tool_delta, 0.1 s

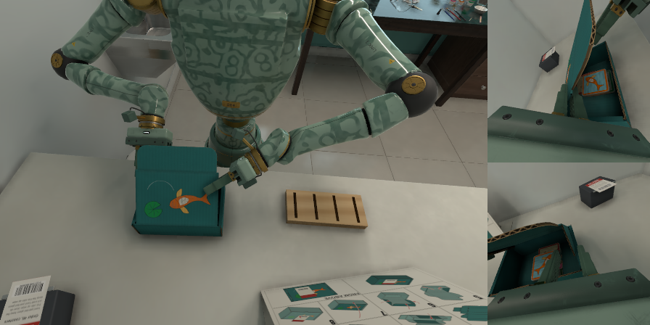R -237 568 357, -4 49 -87, -99 7 8, 34. L -61 548 303, -84 37 -39, 2 74 67, 7. Base. Camera 682, 4 82 58, 100 -5 0

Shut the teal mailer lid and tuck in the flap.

R511519474504494490496 L500500500501501499495 B500500500
